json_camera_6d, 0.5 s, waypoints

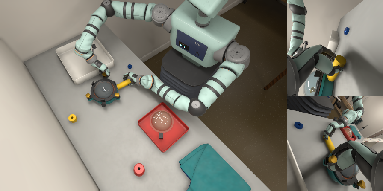R -238 -132 1089, 0 48 88, 85 46 -25, 32, tips 13 17 104, 18 62 105, 4 62 105. L -102 -87 1137, -55 41 73, 55 83 -5, 25, tips 13 -20 104, 17 -58 105, 2 -58 105. Base. Camera 979, 1 -48 -88
{"right": {"position": [-0.238, -0.132, 1.089], "rotation": [0.526, -0.745, 0.410, 0.850, 0.463, -0.250], "gripper": 0.032, "thumb": [0.013, 0.017, 0.104], "index": [0.018, 0.062, 0.105], "middle": [0.004, 0.062, 0.105]}, "left": {"position": [-0.102, -0.087, 1.137], "rotation": [0.628, -0.376, 0.682, 0.555, 0.830, -0.053], "gripper": 0.025, "thumb": [0.013, -0.020, 0.104], "index": [0.017, -0.058, 0.105], "middle": [0.002, -0.058, 0.105]}, "base": [0.000, 0.000, 0.000]}

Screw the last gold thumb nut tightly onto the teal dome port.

{"right": {"position": [-0.238, -0.131, 1.089], "rotation": [0.529, -0.744, 0.408, 0.849, 0.466, -0.249], "gripper": 0.022, "thumb": [0.013, 0.023, 0.104], "index": [0.018, 0.055, 0.105], "middle": [0.004, 0.057, 0.105]}, "left": {"position": [-0.102, -0.086, 1.137], "rotation": [0.623, -0.386, 0.681, 0.566, 0.823, -0.050], "gripper": 0.010, "thumb": [0.024, -0.072, 0.066], "index": [0.019, -0.020, 0.083], "middle": [0.004, -0.034, 0.093]}, "base": [0.000, 0.000, 0.000]}
